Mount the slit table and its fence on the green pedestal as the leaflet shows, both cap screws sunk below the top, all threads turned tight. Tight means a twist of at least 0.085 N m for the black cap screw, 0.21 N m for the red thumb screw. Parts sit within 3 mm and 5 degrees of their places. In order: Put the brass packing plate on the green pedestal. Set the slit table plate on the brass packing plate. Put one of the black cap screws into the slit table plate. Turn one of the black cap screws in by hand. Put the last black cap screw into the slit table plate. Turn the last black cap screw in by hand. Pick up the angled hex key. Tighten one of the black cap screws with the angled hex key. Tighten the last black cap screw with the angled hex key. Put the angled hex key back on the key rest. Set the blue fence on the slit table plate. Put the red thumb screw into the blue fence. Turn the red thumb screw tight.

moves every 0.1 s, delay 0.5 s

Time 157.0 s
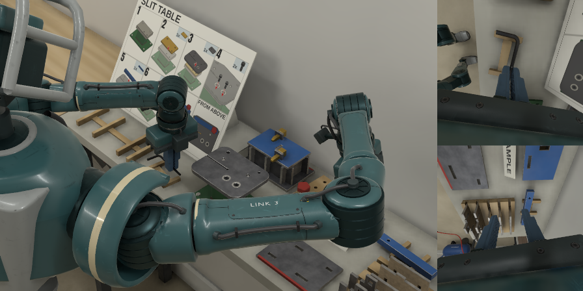C539 R575739490521596482561502580040e546674429 L471762554495600507582500557004e398710552

R509514498
R503507500
hold
R500500501
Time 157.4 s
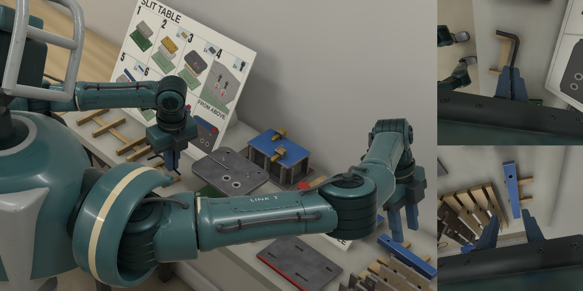C539 R595752484523593472575502567040e545681438 L471762554495600507583500556004e398710552

hold
L500501500
L501504499500499501500
L501506499500499502500
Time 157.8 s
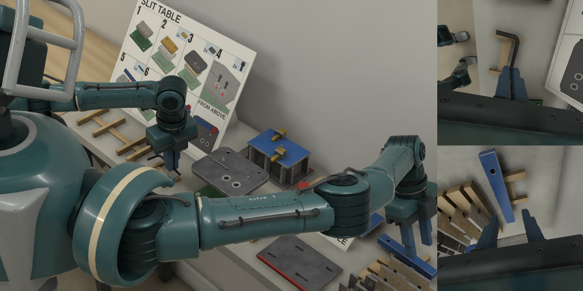C539 R598758483524593471576501565040e545683440 L471762554495600507583500556004e398710552

L500506499500499502500
L500506500
L500506500
L500505500
L500505500
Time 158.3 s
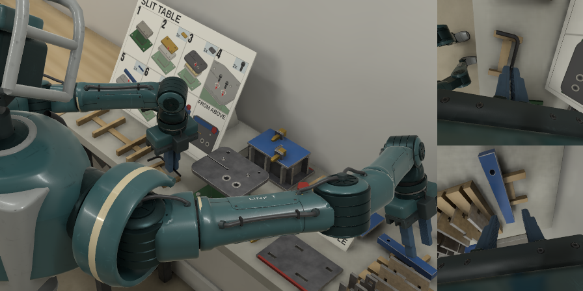C539 R598758483524593471576500565040e545683440 L471763554494600507582501557004e399711551

L500506500
L500506500
L500500500
hold
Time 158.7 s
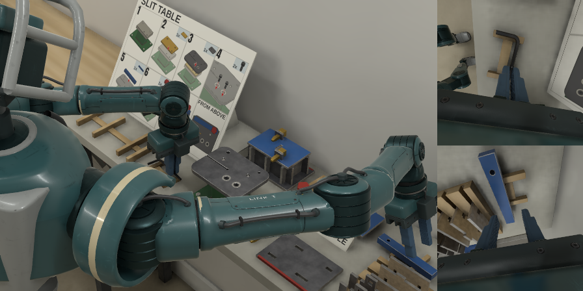C539 R598758483524593471576500565040e545683440 L471766554493600507582502557004e399712551

hold
hold
hold
hold
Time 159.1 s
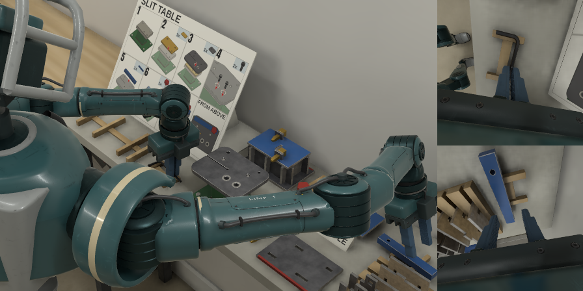C539 R598757483524593471576500565040e545683440 L471767554492599507582502557004e400712550

R500506494500500500496
R500512489501500500500
R502514490
R503512495
R503512497
R503512496
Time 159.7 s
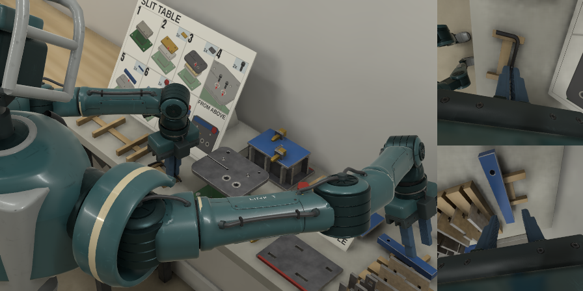C539 R598758483524593471576500565040e545683439 L471767554493600507582502557004e399712550

R502508497
hold
hold
R500500500
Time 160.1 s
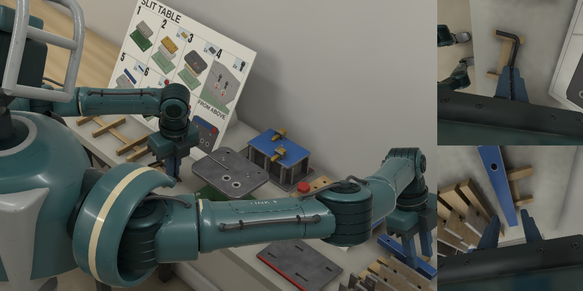C539 R599763479524593472576500565036e545686438 L471767554493600507582502557004e399712550

R500500500500500500464 L500500500500500500518
hold
R500500500
hold
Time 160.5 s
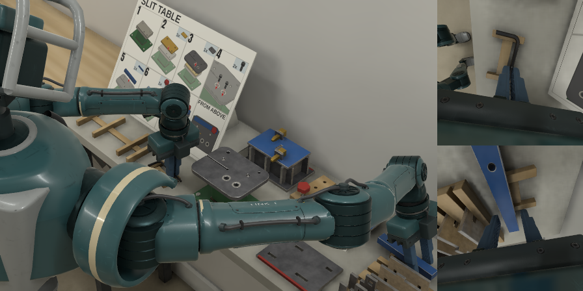C539 R600766479524593472576500565036e545687438 L471767554493600507582502557004e399712550

hold
hold
R500499500 L500499500
R500496500 L500496499
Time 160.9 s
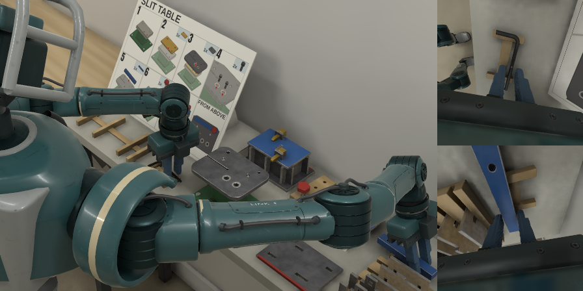C539 R600766479524593472576500565020e545687438 L471767554493600507582502557022e399712550

R500491500 L501491499
R500484500 L501484499
R499480500 L501478498
R495480504500495502500 L497477499501500498500
R487482509499488505500 L492478499502499495500
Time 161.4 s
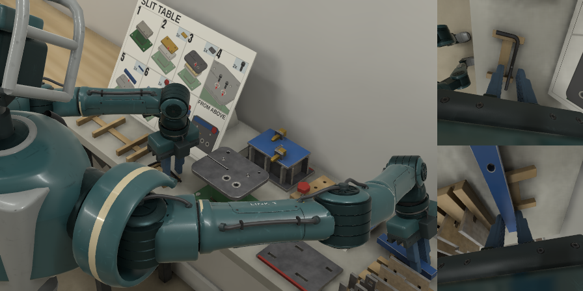C539 R600765479524593472576500566019e545686438 L471766554493600507582502557022e399712550

R477477516499479509500 L483471500504498491500
R467470523499471512500 L475462500506498487500
R461466527499464514500 L469458499507497484500
R457467529500460514500 L468459498507497484500
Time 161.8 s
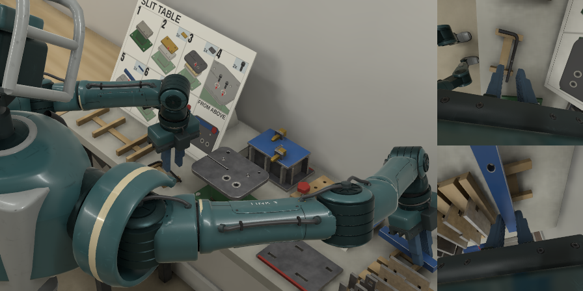C539 R599758479524593473574501567019e545683435 L471758553494600507582501557022e399709552

R456470530501459514500 L475469499505498487500
R454471532502457513500e499488506 L483480499503499491500
R453475533503455512500e498488508 L491492500501499496500
R451478534504453511500 L497497500
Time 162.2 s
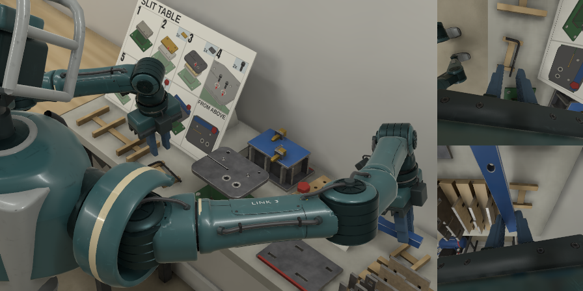C539 R586747488518596480541511591019e546678433 L461743553512598515578482559022e383707557

R450483535506452510500 L500500500500500500500
R450486535507452509500
R448491536509451508500
R448495536510450506500
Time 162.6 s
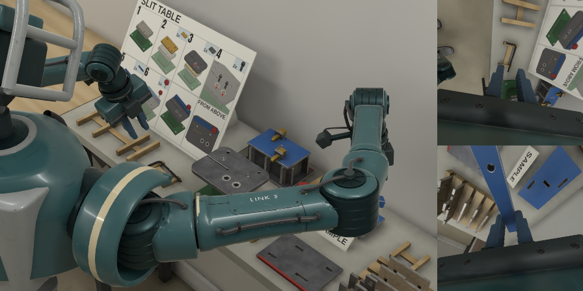C539 R568735502508599491478511597019e545673434 L454734553525595521573467560022e370705559

R449500536512450504500
R449505536513451503500e495506520
R450509535515453502500e494508523
R450513535516453500500e493513524
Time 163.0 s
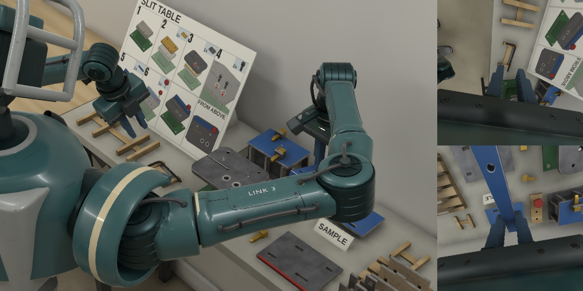C539 R546729517497600503420496559019e544672441 L454734553525595521573467560022e370706559

R453516533516456499500e492516524
R458518530515461498500e492516522
R469515523512471498500e493512516
R480510514509481498500
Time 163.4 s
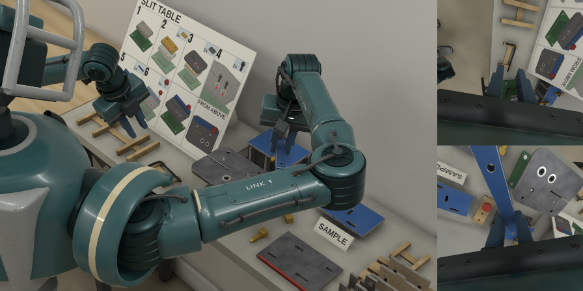C539 R525731532485598515401487490019e542675450 L454734553525595521573467560022e370706559

R491505506505491499500
R497502502
hold
hold
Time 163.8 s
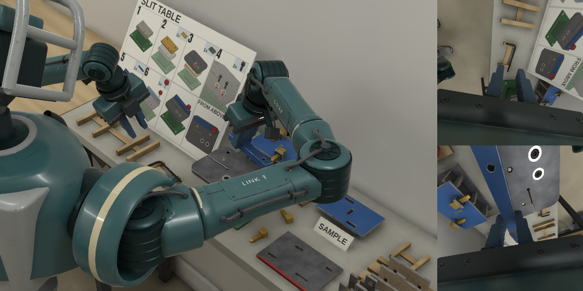C539 R507738545476594525423497437019e539681459 L454734553525595521573467560022e370706559

R501500500499500500500
R502501499
R503503498499500500500
R503504498
